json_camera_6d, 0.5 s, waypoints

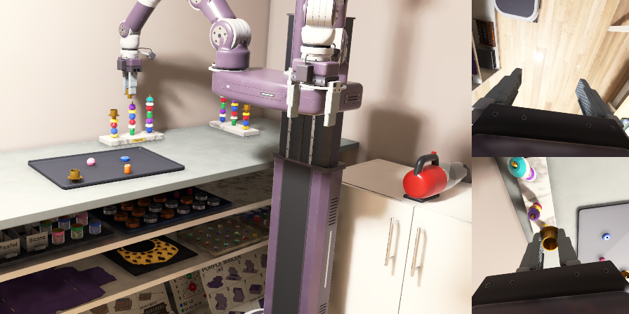R -400 -251 2075, -5 97 25, 67 22 -71, 27. L 166 -91 1220, -5 96 27, 69 23 -69, 94. Base. Camera 534, 5 -96 -26
{"right": {"position": [-0.400, -0.251, 2.075], "rotation": [0.737, -0.134, 0.663, 0.674, 0.215, -0.706], "gripper": 0.027}, "left": {"position": [0.166, -0.091, 1.220], "rotation": [0.724, -0.146, 0.674, 0.688, 0.229, -0.689], "gripper": 0.094}, "base": [0.000, 0.000, 0.000]}

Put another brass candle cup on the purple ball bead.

{"right": {"position": [-0.398, -0.255, 2.118], "rotation": [0.702, -0.153, 0.696, 0.711, 0.215, -0.670], "gripper": 0.000}, "left": {"position": [0.166, -0.091, 1.220], "rotation": [0.724, -0.145, 0.675, 0.688, 0.227, -0.689], "gripper": 0.094}, "base": [0.000, 0.000, 0.000]}
